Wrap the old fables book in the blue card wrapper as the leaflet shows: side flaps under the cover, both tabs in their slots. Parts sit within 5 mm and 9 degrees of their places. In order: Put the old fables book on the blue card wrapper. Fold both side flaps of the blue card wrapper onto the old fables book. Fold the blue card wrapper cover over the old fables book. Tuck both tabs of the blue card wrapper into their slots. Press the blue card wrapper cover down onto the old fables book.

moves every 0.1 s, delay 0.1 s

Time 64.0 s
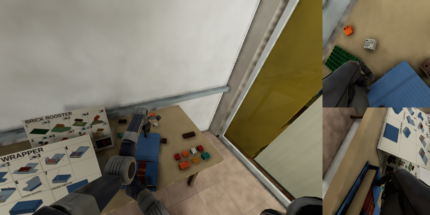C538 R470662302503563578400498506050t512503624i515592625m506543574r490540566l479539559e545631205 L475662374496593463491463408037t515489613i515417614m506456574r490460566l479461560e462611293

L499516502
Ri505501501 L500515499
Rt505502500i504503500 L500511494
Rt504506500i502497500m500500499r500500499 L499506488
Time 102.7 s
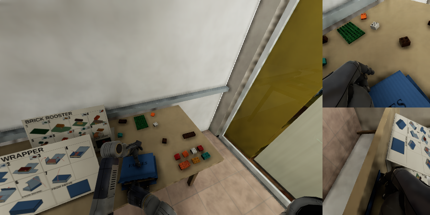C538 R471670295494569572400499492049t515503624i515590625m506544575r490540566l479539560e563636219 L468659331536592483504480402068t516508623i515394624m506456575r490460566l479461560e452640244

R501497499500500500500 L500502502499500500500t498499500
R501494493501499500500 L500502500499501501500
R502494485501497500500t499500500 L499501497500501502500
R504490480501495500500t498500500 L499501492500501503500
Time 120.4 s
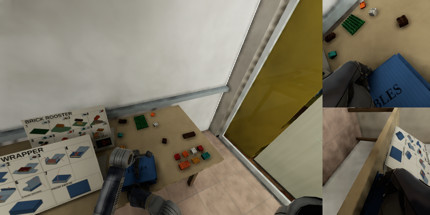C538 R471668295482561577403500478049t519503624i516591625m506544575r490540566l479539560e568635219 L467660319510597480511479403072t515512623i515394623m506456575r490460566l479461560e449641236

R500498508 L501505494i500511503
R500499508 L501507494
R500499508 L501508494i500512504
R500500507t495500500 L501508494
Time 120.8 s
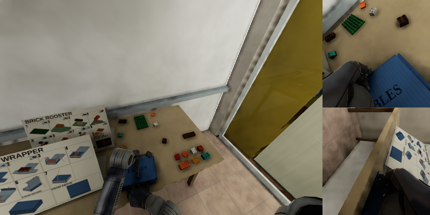C538 R471669295482561577403500478049t518503624i515591625m506544575r490540566l479539560e568635219 L467662319510597480512479403072t515512623i515394623m506456575r490460566l479461560e448641236

R500501507t495500500 L501507494
L501506495
R500500506 L501507496
R500500506 L500508496i500514504
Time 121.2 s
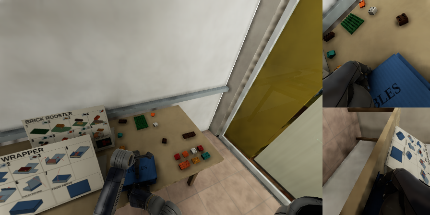C538 R471669295482561577402500478049t517503624i514591625m506544575r490540566l479539560e568635219 L467663319510597480511479403073t515513623i515393623m506456575r490460566l479461560e448641236

R501500504t496500501i499498501 L500509496
R501500503 L500509496i501513504
Rt497499500
R501500502i500498500 Lt501496501
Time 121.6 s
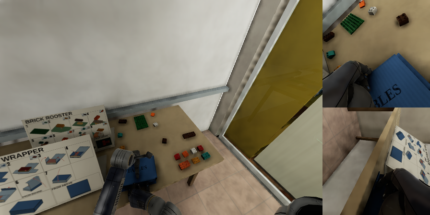C538 R471669295482561578402500478048t516504625i513591626m506544575r490540566l479539560e568635218 L467663320510597480511479403074t515515622i515395624m506456575r490460566l479461560e448641236

Ri501498500
R500499502t498498500 Lt501494502i501511503
Rt499497500i501499500 Li501510503
Ri501501500 Lt500492503
hold
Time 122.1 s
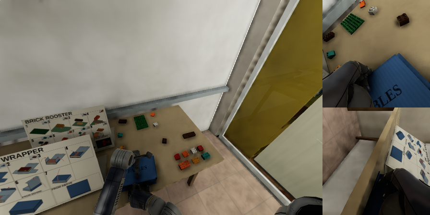C538 R471669295483561578402499479047t516504625i514589626m506544575r490540566l479539560e568635218 L467663319510597480511479403075t515516622i515396624m506456575r490460566l479461560e448641235

Rt499497499 Lt500491503
L501509494t500491503i500509503
R500499500 L501510493t500490503
R500499499 L501512493i500509502
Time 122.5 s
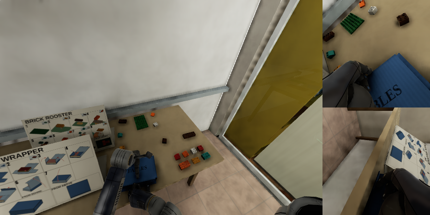C538 R471669295482560578402499478050t516502624i515590626m506544575r490540566l479539560e568635218 L467663319510597480512479403075t515515622i515395624m506456575r490460566l479461560e448641235

R500499498 L501513492t500489504i501509503
Ri500501499 L501513492t500487504
R500498500 Lt501485505i501507502
Lt500483505i500505501
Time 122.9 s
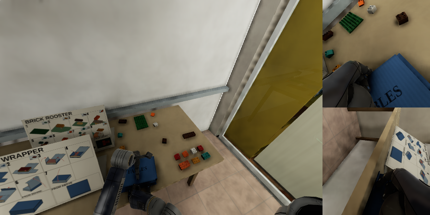C538 R471669294482561578402499478051t517501624i515590625m506544575r490540566l479539560e568634218 L467664319511597479511478403076t515518621i515398625m506456575r490460566l479461560e448641236

Rt498501500 Lt500482505
Lt500481506i500505502
Rt498502501i500499501 Lt501480506i501504501
hold
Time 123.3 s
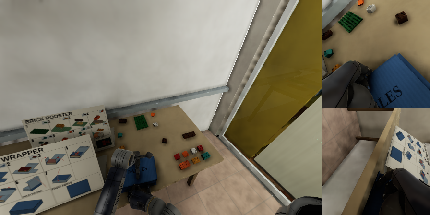C538 R471669294483561578402499479051t518501624i515592625m506544575r490540566l479539560e568634217 L467664319511597478511477403075t515517621i515397625m506456575r490460566l479461560e448641236

R500498501t497502501i499499501 L499509496t501479505i501503501
R500498499t497502500i499499500 L500504498502501501500t500478505
R500498497 L500500499t500478505i500503501
R500498496 L500497501
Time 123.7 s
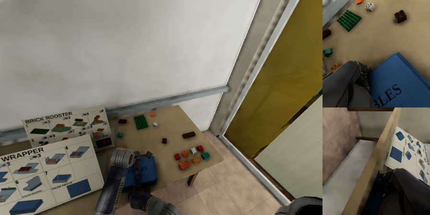C538 R472669294483560578402500479050t517503625i515591626m506544575r490540566l479539560e568634217 L467664318511596476511475404074t515514622i516395624m506456575r490460566l479461560e448641237

R500499495 L499494502t500480504
Rt500499500 L499493502
R501500498 L499494502t500491502
Lt500499501i500499500
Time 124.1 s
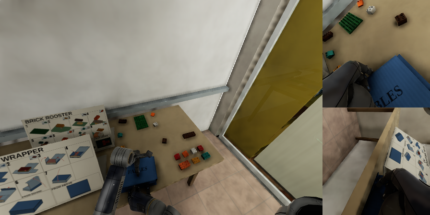C538 R472668292482560578402499478049t515503625i515590626m506544575r490540566l479539560e569634216 L467661319510597478510477403054t516496626i515398625m506456575r490460566l479461560e449641238

Lt500508499i500496499
Lt500514497
Lt500513496
R503498497499499500500 Lt500509498
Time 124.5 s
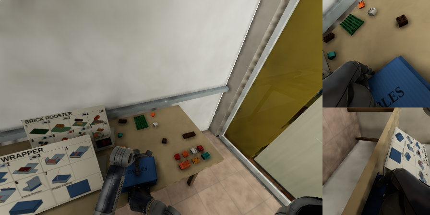C538 R472668292482560578402499478049t515503625i515590626m506544575r490540566l479539560e569634215 L467661319510597478510477403065t515505625i515395624m506456575r490460566l479461560e449641237

R507496493498497502500 L500501499
R514495491496495503500
R520494493494492504500 L501502499t500501500
R523492496493490505500 L501502499
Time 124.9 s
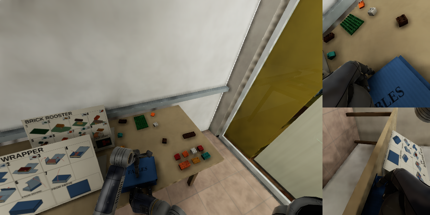C538 R476667289476563573404495473049t515503625i515590625m506544575r490540566l479539560e578631218 L467661319510597479510478403071t515511623i515395624m506456575r490460566l479461560e449641237

R525492500492489505500e533491518 L500503500
R525492505491489505500 L500503500
R524491510490489506500 L499503499
R520492515489489507500 L500503499
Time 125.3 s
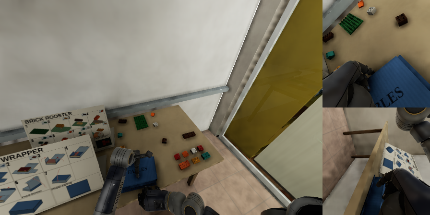C538 R485664289461569561410485459049t515503625i515590625m506544575r490540566l479539560e588628224 L467662319510597478510477403072t515512623i515395624m506456575r490460566l479461560e448641237

R514494521489489506500e488511517 L500504499
R506495524491490505500e474518519 L500504498
R499497525493493504500e464521518 L499504498
R494499521495496502500e464517514 L499504498
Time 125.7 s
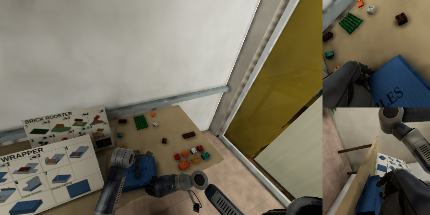C538 R491661297445573542420470448049t515503625i515590625m506544575r490540566l479539560e585632231 L467663319510597478510477403073t515514623i515395624m506456575r490460566l479461560e448641236

R491500513
R491501507 Lt500497501
R493501502 Lt500496501
R494500499
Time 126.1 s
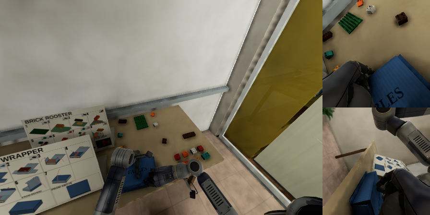C538 R487662304442573536423466447049t515503625i515590625m506544575r490540566l479539560e572638236 L467664319510597478510477403074t515514622i515395624m506456575r490460566l479461560e449641236

R494499498
R494499498 Lt500495502
R494500498t500502500 Lt500495502
hold
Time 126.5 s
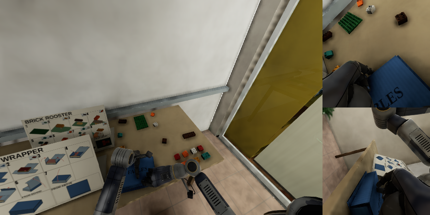C538 R485661303443573537422466447051t515501624i515590625m506544575r490540566l479539560e571638236 L467664319510597478510477403074t515514622i515395624m506456575r490460566l479461560e448641237

R498500499t500503500 Lt500494502
R498500499t500504500
Rt500505500 Lt500494502
hold
Rt500506501 L499504498t500494502
R497500499 L500506498
R495500498t500507501 L500507498t500493502
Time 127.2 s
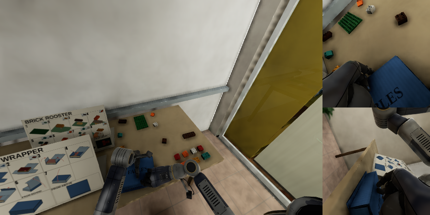C538 R484662303443573537422466447052t515500624i515590625m506544575r490540566l479539560e571638236 L467664319510597478510477403073t515514622i515395624m506456575r490460566l479461560e448641237

R494500498 L500507498
R493500498t500509501 Lt502491503
R492500498t500510501 L499507497
R493500498t500512501
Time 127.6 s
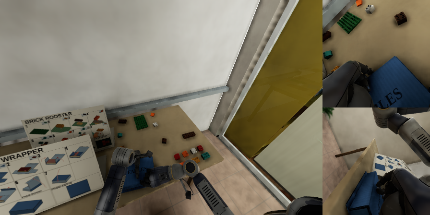C538 R483662303444574537422467447055t515497624i515590625m506544575r490540566l479539560e570638237 L467664320510597477510476403075t513515622i515395624m506456575r490460566l479461560e448641237

Rt499514501 Lt504489504
Rt499515501
Rt499516501 Lt505488504
R494500498t499517501 Lt505488504
Rt499518501 L499506498t505487504
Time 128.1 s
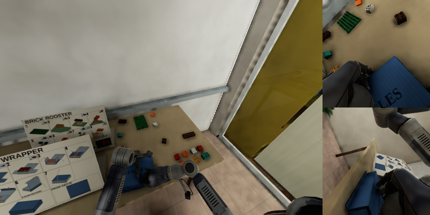C538 R483662303444574538421467448054t515498624i515590625m506544575r490540566l479539560e570638237 L467664320510597477510476404074t513514622i515395624m506456575r490460566l479461560e448641237

R495500498t499519501 L499506499t506487504
R496500498t499519500 L499506500
Rt500519500 L499506501t508486505
Rt500519500 L499506501t508484505
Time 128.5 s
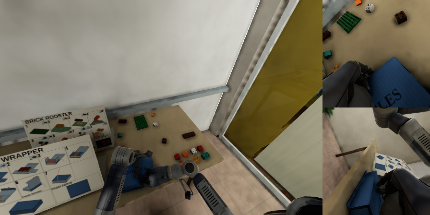C538 R483662303444574538421467448051t514501624i515590625m506544575r490540566l479539560e570638237 L467664320510597476510475404076t512516621i515395624m506456575r490460566l479461560e449641238

L500505501
Rt501518500 Lt509481506
Rt501519500 Lt509480506
Lt509479506
Lt510478506
Lt510477506
R496499497t501520500 L500506500
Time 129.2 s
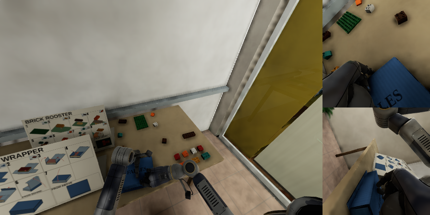C538 R483662304444574538421467448051t514501624i515590625m506544575r490540566l479539560e570638237 L467664320510597476509475404076t514516621i515395624m506456575r490460566l479461560e449641238

L500507500t510476506
R496499498 L500509501t510475506
R497499498t502520500 L500510502t510474506
L499509502t510472506
L499509503t510470507
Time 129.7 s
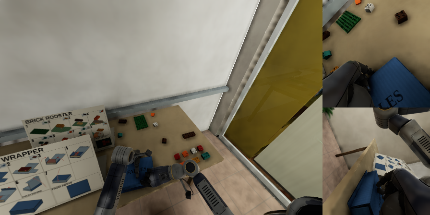C538 R484662304444574538422467448049t514504624i515590625m506544575r490540566l479539560e570638237 L466665321510596475509475404078t514519621i515395624m506456575r490460566l479461560e449641239

L500508504t510468507
L500507504t509466507
R494498497 Lt509464508
Rt503518500 L500507504t509463508
R494499497 Lt509461508
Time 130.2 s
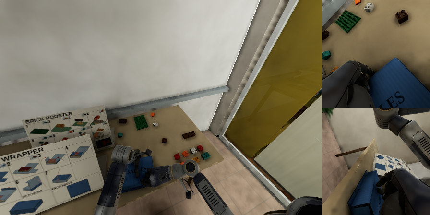C538 R484662304444574538422467448048t514504624i515590625m506544575r490540566l479539560e570638237 L466665322510596475509474404080t516520620i515395624m506456575r490460566l479461560e449641240

R494499497t502518500 Lt509459508
hold
Lt508459508
Rt503518500
R496499498 L500507502t508459508
R500499498 L499506500505499501500t508458508
R502498499 L498507499
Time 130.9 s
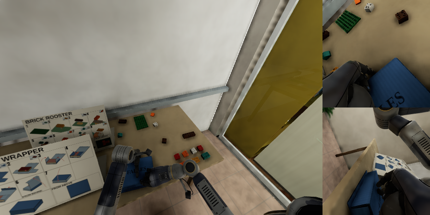C538 R484662304444574538422467447049t515503624i515590625m506544575r490540566l479539560e570638237 L466665322510596475509474404080t515520620i515395624m506456575r490460566l479461560e449641240

R501496499 L498508499505499501500t507459507
R499496498t502513499 L499508499505498501500t505460507
R497496498t501511499 L500509500506498501500
R494497498t501509500 L501511501506499501500t504462506
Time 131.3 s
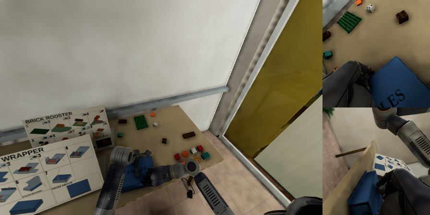C538 R485661304443573537422467447043t517509625i515590625m506544575r490540566l479539560e570638237 L466665321510597477510476403076t517517621i515395624m506456575r490460566l479461560e449641238

R492498498t500508500 L501511502506499501500t504462506
R492498498t500508500 L502512502t504461506
R491499498t500509500 L503512502506499502500
R491500498t500510500 L503512502
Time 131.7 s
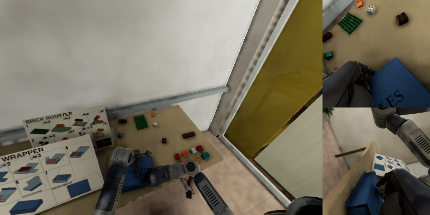C538 R484661304444574537422467447048t518505625i515590625m506544575r490540566l479539560e570638237 L466665322510597479510478403077t514517621i515395624m506456575r490460566l479461560e448641238

R492500498 L502512502t508461507
R492500499 Lt509462507
R493500499t499514501 Lt510462507
L500512502t511462507
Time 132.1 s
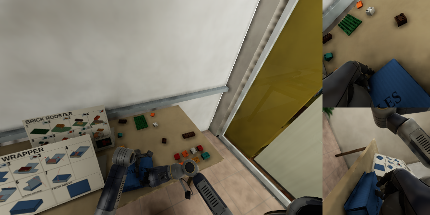C538 R483660304444574538421467448052t519500624i515590625m506544575r490540566l479539560e569638237 L467665322509597479509478403077t511518621i515395624m506456575r490460566l479461560e448641238

Rt498516501 Lt512462507
Rt498518501
Lt513463507
Rt498519501 Lt514463507
R497500500t498519501 L499512502
R502500500499498502500t497520500 L498511501t515463507
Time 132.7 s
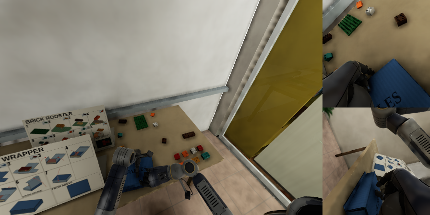C538 R483660304444574538421467448052t518500624i515590625m506544575r490540566l479539560e569638237 L467665322509597479509478403077t511518620i515395624m506456575r490460566l479461560e448641238

R505499500497497505500t497519500 L497511500t515463507
R506497501494497508500e496502501 L498511499t514464507
R506494502492496510500e490503501 L499510499
R505494502492496512500t499511500e483504501
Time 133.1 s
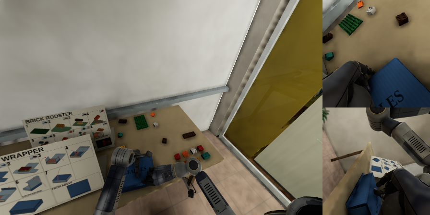C538 R486659304436571530427456448043t516510625i515590625m506544575r490540566l479539560e568639237 L467664321509597479509478403077t516517621i515395624m506456575r490460566l479461560e449641237

R502495501492497512500t499508500
R500495501493497511500t499506500
R497496500495497509500t500505500 L501511501t510465507
R493499500t500504500 L502512501
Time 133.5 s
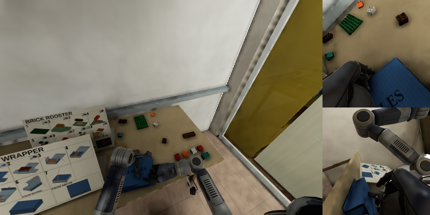C538 R487657304425562521437440450045t516507625i515590625m506544575r490540566l479539560e560640237 L466664321509597479509479403077t516517621i515395624m506456575r490460566l479461560e448641237

R491501500t500505500 L503512502t509466507
R490503499t499505500 L503512502t510465507
R489504500t499506500 L502513502t511464507
R488504500t500506500 L502513502
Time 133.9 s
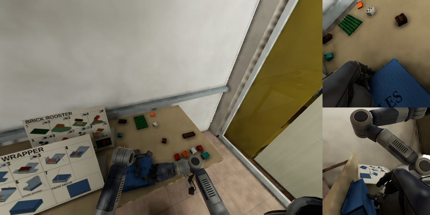C538 R485657304425562521437440451049t516503624i515590625m506544575r490540566l479539560e558640238 L467664322509597480509479403077t512518620i515395624m506456575r490460566l479461560e448641238

R489504500 Lt514463507
Lt515462507
R491504500 Lt515461507
Rt500509501 Lt516461507
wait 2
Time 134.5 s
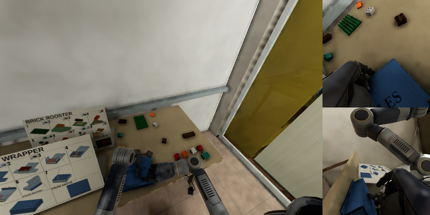C538 R484657305425563522436441451051t517502624i515590625m506544575r490540566l479539560e559640238 L467664322509597479509478403077t512518621i515395624m506456575r490460566l479461560e448641239

R490505500t500510502 L501512502t517462507
R489505500 L502512502
R488504500 Lt518462506
R488504499t500514502 L502512502
R489505499499498503500 Lt519462506
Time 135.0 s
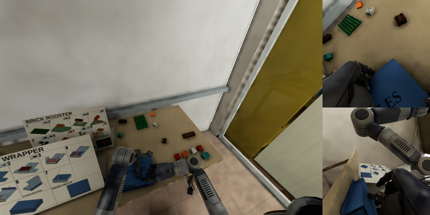C538 R484658305426563522436441451054t517498624i515590625m506544575r490540566l479539560e559640238 L467664322509597479509478403077t512517621i515395624m506456575r490460566l479461560e448641239

Rt500517502 L502513502
Rt500518501 Lt520462506
Rt500519501 Lt521463506
Rt500520501
Rt500521501 Lt522464506
R490503499
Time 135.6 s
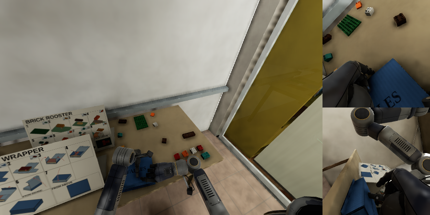C538 R484658305426563522435441451053t516499624i515590625m506544575r490540566l479539560e559640238 L467664322509597479508478403077t512517621i515395624m506456575r490460566l479461560e448641239

R495501499t500522501 L500511501t522465506
R502499499t500522501 L498510500
R507498500t500522500 L498508498t522466506
R511496500500499502500 L500506497t520467506
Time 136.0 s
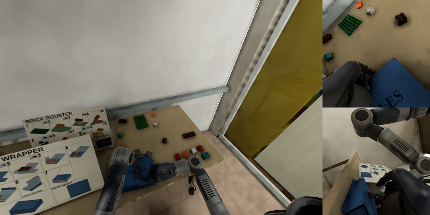C538 R486658304425563521436440451048t516505625i515590625m506544575r490540566l479539560e560640237 L467664321509597479508478403077t517517621i515395624m506456575r490460566l479461560e449641238

R512495499498502499500 L501503497t517468506
R512495498495505496500t500507500 L503502497t515470505
R512497499493508494500t501500500 L503504498t510475504
R510498501491511492500t501496500 Lt507481502
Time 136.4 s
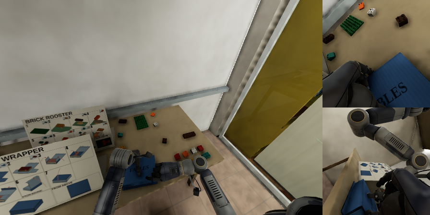C538 R492656304429567522431441457034t515519625i515590625m506544575r490540566l479539560e565639236 L467662320510598481509480402065t529505625i516394624m506456575r490460566l479461560e448641236

R508498501490512492500t500490500e524492493 Lt503485502
R507499502490512493500t499487500e520493495 Lt501487502
R506500503490512493500t499489500 Lt498488502i499501500
R504500504489512494500 Lt496490502
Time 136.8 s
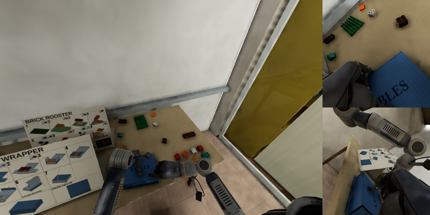C538 R496656305444580522417446483046t515506625i515590625m506544575r490540566l479539560e577636233 L467662320510598482510481402065t530505625i516394624m506456575r490460566l479461560e448641236

R503500504489512495500 Lt495491501
R503501503489511495500 Lt494492502
R503501504488511495500 Lt492492502
R502501504488512496500 Lt490493502
